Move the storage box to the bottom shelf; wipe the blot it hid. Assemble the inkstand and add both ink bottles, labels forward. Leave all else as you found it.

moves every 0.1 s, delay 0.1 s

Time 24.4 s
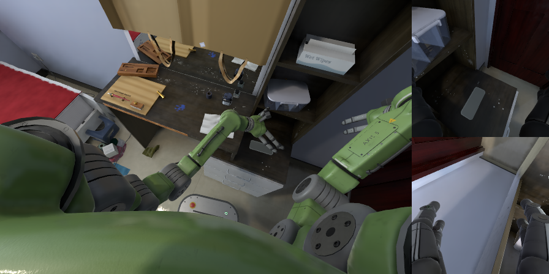C564 R654624319546584530411546508126t518426647i518574647m482574647r482426647e581617256 L583662335588546512513501401126t518600627i518397629m482398629r482602629e476639271

B522565465
B523567465
B523568465
B524568464
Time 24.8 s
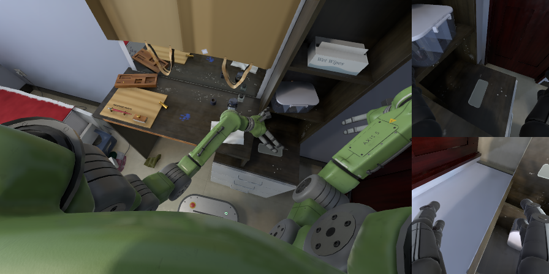C564 R654624319546584530411546508126t518426647i518574647m482574647r482426647e581617256 L583662335588546512513501401126t518600627i518397629m482398629r482602629e477639271

L500499499 B523568464
B523566465
B522565466
B521561467
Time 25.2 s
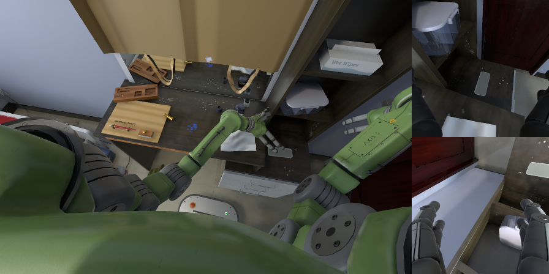C564 R654624319546584530412546508126t518426647i518574647m482574647r482426647e579617257 L584662335588546512513501401126t518600627i518397629m482398629r482602629e475639273

B519557470
B517552473
B515547475
B513541478
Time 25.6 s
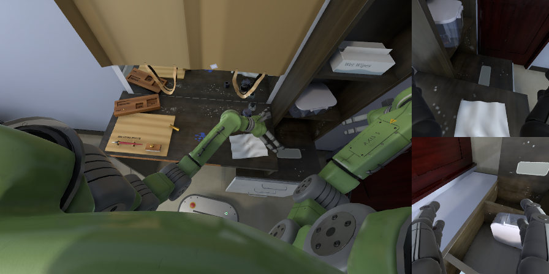C564 R654624319546584530412546508126t518426647i518574647m482574647r482426647e582617255 L584662335588546511513500401126t518600627i518397629m482398629r482602629e478639270

B511535482
B509528486
B507520489
B504512493
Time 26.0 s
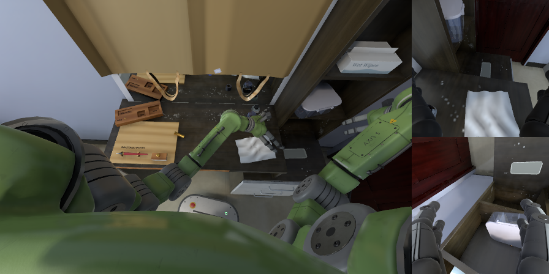C564 R654623319546584530412546508126t518426647i518574647m482574647r482426647e582617255 L584661335588546511513500401126t518600627i518397629m482398629r482602629e478639270

hold
hold
hold
hold
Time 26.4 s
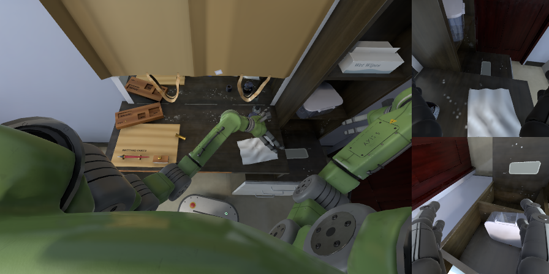C564 R654624319546584530412546508126t518426647i518574647m482574647r482426647e582617255 L584662335588546511513500401126t518600627i518397629m482398629r482602629e477639270

hold
hold
hold
hold
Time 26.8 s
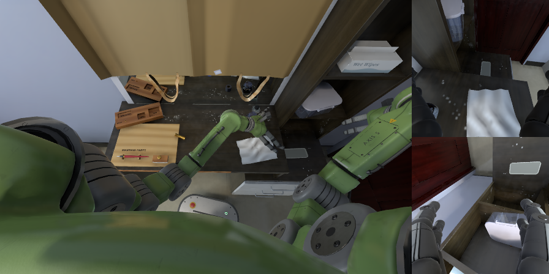C564 R654624319546584530412546508126t518426647i518574647m482574647r482426647e581617256 L584662335588546511513500401126t518600627i518397629m482398629r482602629e477639271

hold
L498501498498497503500t500497503i500503502m500503502r500497502
L496503496496494507500t500491508i500510506m500510506r500490506
L494506493492489513500t500488510i500513508m500513508r500487508
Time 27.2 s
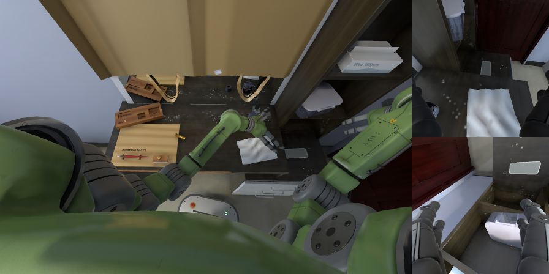C564 R654624319546584530411546508126t518426647i518574647m482574647r482426647e581617256 L583662335587548512514500401126t518600628i518398629m482398629r482602629e477639271

L493508491488485518500t500488509i500512507m500512508r500487508
L492509490486482521500t500487509i500511507m500511508r500488508
L491511490485480523500t500489508i500511508m500512508r500488508
L491511491484479524500t500490506i500511507m500514508r500489507
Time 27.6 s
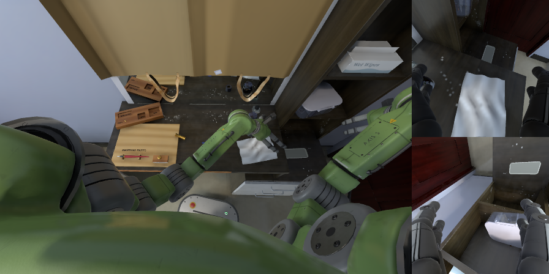C564 R654624319546584530412546508126t518426647i518574647m482574647r482426647e581617256 L581666332570569519535490407126t518586639i518412638m482412638r482587638e480636270

L491512491484479524500t500491505i500512507m500514506r500489506
L492511491485479524500t500492502i500513504m500513503r500489503
L491512491485479524500t500493501i500512502m500510501r500489502
L491510492485480523500t500495500i500510501m500511500r500489501
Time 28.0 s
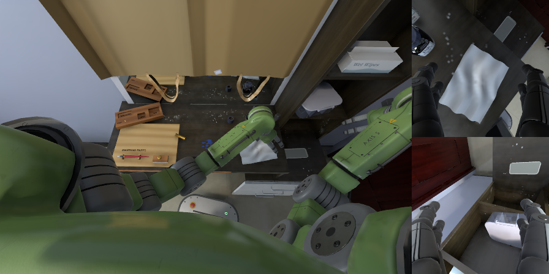C564 R654624319546584530412546508126t518426647i518574647m482574647r482426647e581617256 L576673328535592516565488425126t518573646i518426646m482428646r482574646e491628274

L492510492486482521500t500496500i500511500m500512500r500488500
L494507494490487516500t500496500i500512500m500513500r500488500
L495505495494492510500t500491500i500512500m500513500r500488500
L497501497497496504500t500490500i500512500m500513500r500488500
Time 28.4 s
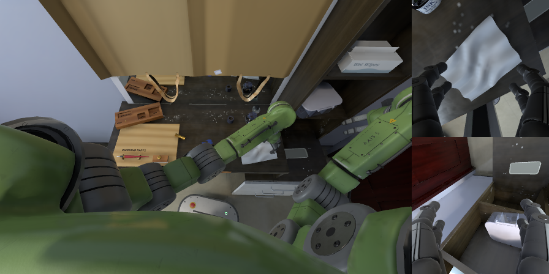C564 R654624319546584530411546508126t518426647i518574647m482574647r482426647e581617256 L572677325502600502585499447108t518566647i518442647m482445646r482557647e506616282

Lt500490500i500512500m500513500r500488500
Lt500491500i500512500m500512500r500488500
L498500499500500500500t500491500i500512500m500505500r500489500
L499500500t500491500i500505500m500505500r500495500
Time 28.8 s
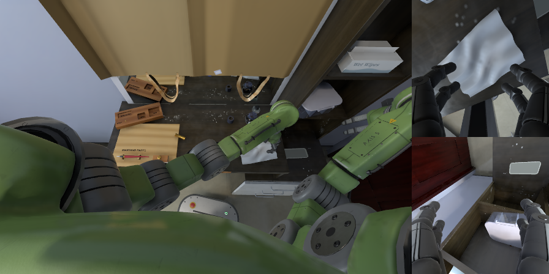C564 R654624319546584530412546508126t518426647i518574647m482574647r482426647e581617256 L572678324500600500586500449084t518555647i518455647m482458646r482545647e507615282

Lt500490500i500505500r500495500
Lt500490500
Lt500499500i500506500m500505500r500495500
Lt500487498i500523495m500523495r500477495
